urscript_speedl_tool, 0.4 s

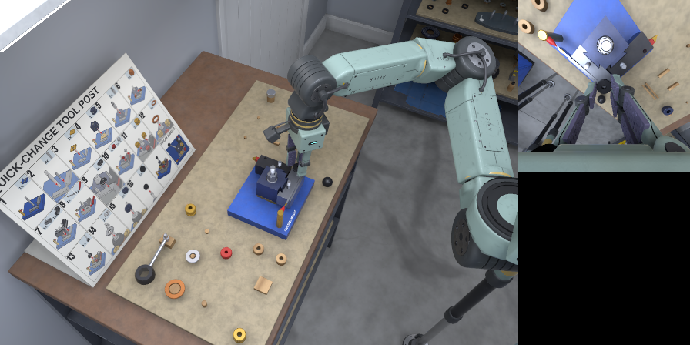R 101 783 607, 0 100 1, -32 -1 95, 23. Base. Camera 906, 1 80 60, 100 -1 0

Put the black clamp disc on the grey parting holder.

speedl(in_tool([0.000, -0.003, 0.030, 0.00, 0.00, 0.00]), a=5)
rq_move(224)
set_base([0.000, 0.000, 0.000])
